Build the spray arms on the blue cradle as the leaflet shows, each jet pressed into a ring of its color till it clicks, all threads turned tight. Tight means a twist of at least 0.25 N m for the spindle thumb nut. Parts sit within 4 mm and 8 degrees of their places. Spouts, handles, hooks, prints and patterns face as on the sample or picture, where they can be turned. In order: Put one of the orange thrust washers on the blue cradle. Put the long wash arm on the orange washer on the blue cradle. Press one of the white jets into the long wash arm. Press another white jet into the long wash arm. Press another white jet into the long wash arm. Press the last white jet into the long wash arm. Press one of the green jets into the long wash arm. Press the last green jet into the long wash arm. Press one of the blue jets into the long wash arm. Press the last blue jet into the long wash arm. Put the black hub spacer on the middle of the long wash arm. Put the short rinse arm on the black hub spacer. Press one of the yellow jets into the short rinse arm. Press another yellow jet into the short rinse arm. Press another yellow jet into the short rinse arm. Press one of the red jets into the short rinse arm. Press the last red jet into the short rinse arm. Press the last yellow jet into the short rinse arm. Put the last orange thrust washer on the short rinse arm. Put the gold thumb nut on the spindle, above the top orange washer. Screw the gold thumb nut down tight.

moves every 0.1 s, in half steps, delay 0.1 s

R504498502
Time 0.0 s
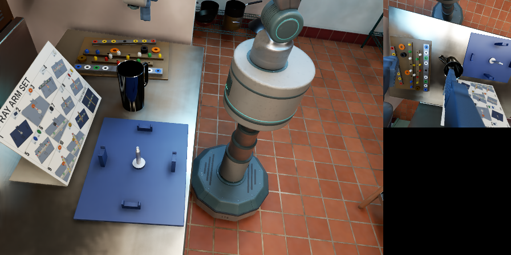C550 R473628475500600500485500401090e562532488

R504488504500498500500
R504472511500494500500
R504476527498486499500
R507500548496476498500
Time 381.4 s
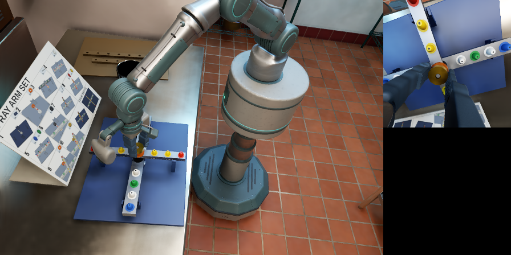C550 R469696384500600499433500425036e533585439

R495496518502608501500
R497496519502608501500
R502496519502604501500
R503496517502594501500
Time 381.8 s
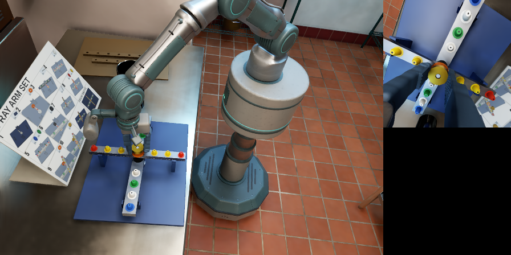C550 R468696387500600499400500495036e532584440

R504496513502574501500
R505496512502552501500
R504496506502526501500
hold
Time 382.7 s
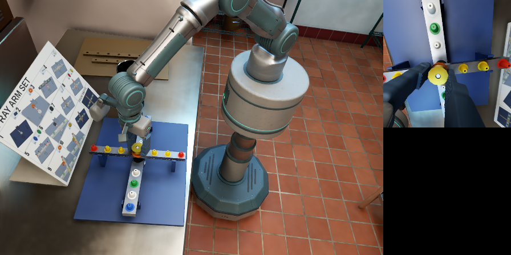C550 R468696390500600499410500544037e533583442

hold
R498498499500486500500
R495498497500464500500
R495496493500438500500
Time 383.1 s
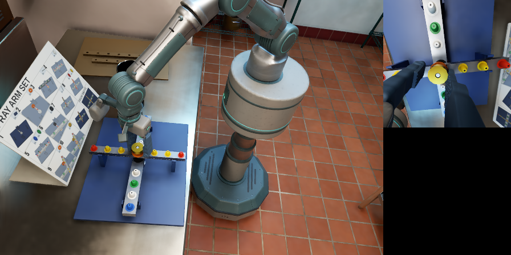C550 R468696390500600499408500540047e532583442

R499496488500418500500
R505496482500402500500
R507498481500394500500
R511498483500392500500
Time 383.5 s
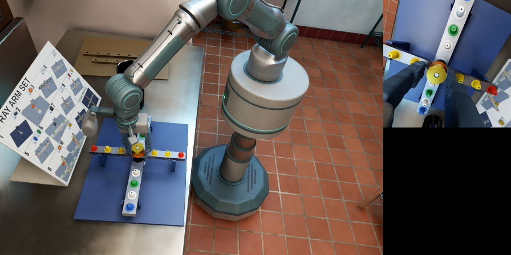C550 R467696387500600500401500485047e532585440

R512496486500392500500
R517496488500390500500
R521496490498390499500
R521496495498392499500
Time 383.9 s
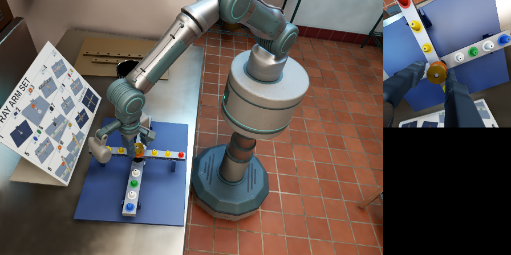C550 R469696383500600501442500419047e533586438

R521496499498392499500
R523498503500390500500
R524498505500390500500
R521496511500390500500
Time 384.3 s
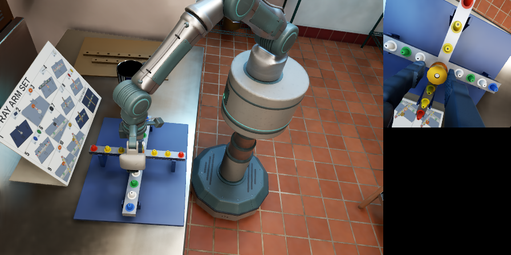C550 R473696382500600500518500402047e535584438

R518496513500392500500
R516496517500392500500
R513496518501390498500
R510496521501390498500
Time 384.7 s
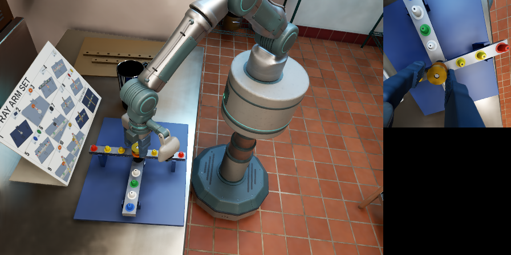C550 R477696385499600500583500444047e537580439

R504498522500392500500
R500498522500392500500
R497496523500390500500
R495496520500390500500
